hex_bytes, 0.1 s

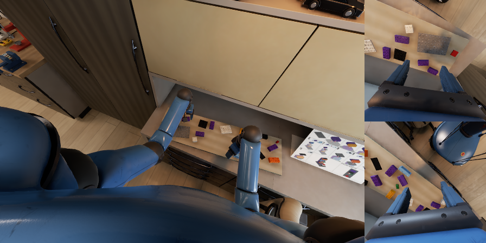R 285 754 260, 0 100 1, -87 1 -50, 77. L 18 768 501, 2 99 11, -99 0 16, 77. Base. Camera 1742, 0 86 51, 100 0 0

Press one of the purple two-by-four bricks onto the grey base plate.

8007F98038008008002E58008008008008008002E588A74488D
